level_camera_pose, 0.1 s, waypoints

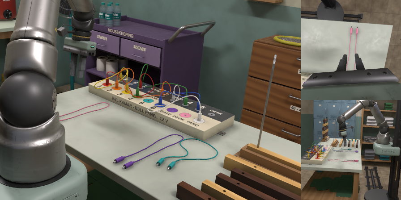R -238 413 1243, -10 98 -16, -84 0 54, 24. Camera 573, 2 37 93, 100 -6 0
R440603561490598484416500554024

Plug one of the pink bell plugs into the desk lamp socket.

R431611548472588462420501560024
